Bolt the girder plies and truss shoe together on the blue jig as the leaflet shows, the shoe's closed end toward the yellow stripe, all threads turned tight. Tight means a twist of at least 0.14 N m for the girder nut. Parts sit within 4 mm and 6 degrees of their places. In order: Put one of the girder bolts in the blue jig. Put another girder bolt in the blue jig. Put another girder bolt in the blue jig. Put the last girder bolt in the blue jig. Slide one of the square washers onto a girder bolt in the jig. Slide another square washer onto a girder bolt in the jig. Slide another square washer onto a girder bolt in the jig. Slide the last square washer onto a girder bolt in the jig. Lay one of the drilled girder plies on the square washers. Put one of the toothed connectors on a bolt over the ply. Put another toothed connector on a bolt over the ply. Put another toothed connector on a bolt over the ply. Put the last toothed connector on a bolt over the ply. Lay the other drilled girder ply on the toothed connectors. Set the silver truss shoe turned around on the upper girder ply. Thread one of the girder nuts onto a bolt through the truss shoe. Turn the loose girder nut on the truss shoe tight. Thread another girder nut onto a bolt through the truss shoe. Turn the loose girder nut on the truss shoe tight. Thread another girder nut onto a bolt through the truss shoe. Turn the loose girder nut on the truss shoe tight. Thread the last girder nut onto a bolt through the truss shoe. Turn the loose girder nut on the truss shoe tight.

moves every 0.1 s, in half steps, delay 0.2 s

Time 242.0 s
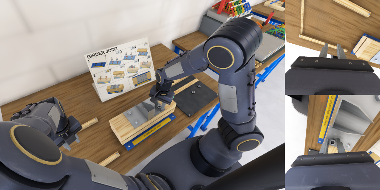C549 R527663371500600500407500536026e553543329 L436649311500600500560500580029e469542258

R502498500498388500500
R502500498500390500500
R502500498500390500500e526500528
R502498498500388500500
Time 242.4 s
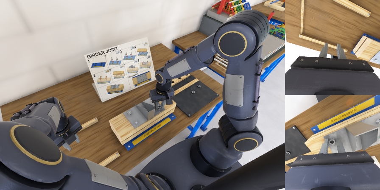C549 R527663371500600500409500458026e561542338 L436649311500600500560500580029e469542258

R502498500500388500500
R502498498500390500500
R502500498500390500500
R502500498500388500500
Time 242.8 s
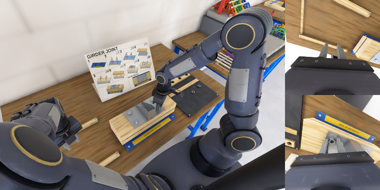C549 R527663371500600500467500405026e566542344 L436649311500600500560500580029e469542258

R502500498500390500500
R502498498500390502500
R502498498500392500500e519506523
R502498500500388500500
